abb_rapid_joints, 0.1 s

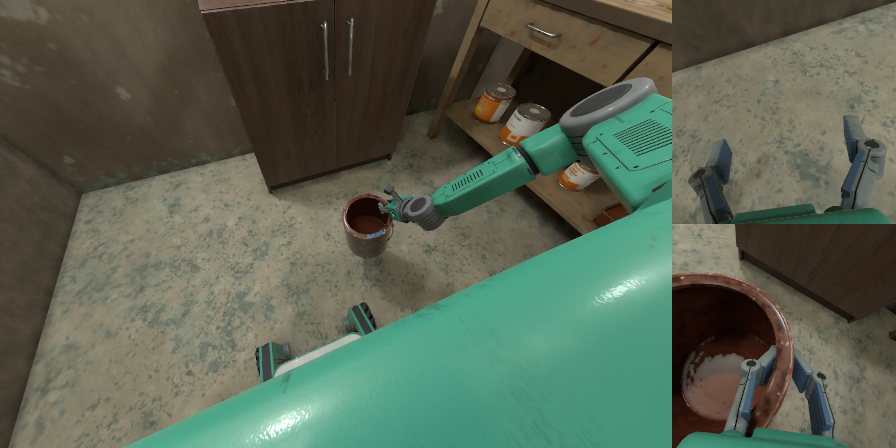R joints 76 53 45 105 -14 46 110, 496 -369 374, 73 5 -68, 21 -96 16, 8. L joints -36 50 132 100 -24 83 162, -19 528 226, 8 71 -70, 99 -11 0, 116. Torso joints 15. Base. Head -22 57. Camera 106 -27 1005, 50 -20 -84, -38 -93 0
T_ROB_R: MoveAbsJ [75.9,53.2,45.2,105.4,-14.2,46.1,109.7], vmax, fine, tool0;
T_ROB_R: g_MoveTo 8.0;
T_ROB_L: MoveAbsJ [-36.3,50.4,131.5,99.6,-23.6,82.9,161.8], vmax, fine, tool0;
T_ROB_L: g_MoveTo 115.9;
Set_torso [15.1];
Set_base [0.0,0.0,0.0];
Set_head [-22.1,57.1];

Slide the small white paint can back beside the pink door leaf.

T_ROB_R: MoveAbsJ [76.3,54.3,45.5,106.1,-14.6,44.8,110.3], vmax, fine, tool0;
T_ROB_R: g_MoveTo 0.9;
T_ROB_L: MoveAbsJ [-36.3,50.4,131.5,99.6,-23.6,82.9,161.9], vmax, fine, tool0;
T_ROB_L: g_MoveTo 116.0;
Set_base [0.1,0.0,0.0];
Set_head [-21.9,57.0];
